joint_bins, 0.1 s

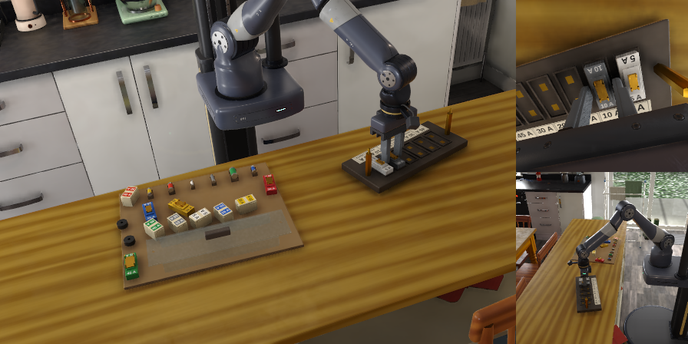R joints -28 55 69 0 56 12, 543 254 45, 1 0 -100, 27 -96 1, 30. Torso joints 548. Base. Camera 1523 -341 823, -79 20 -58, 30 95 -9

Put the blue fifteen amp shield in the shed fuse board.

128 126 128 128 130 128 92 128 128 128 128
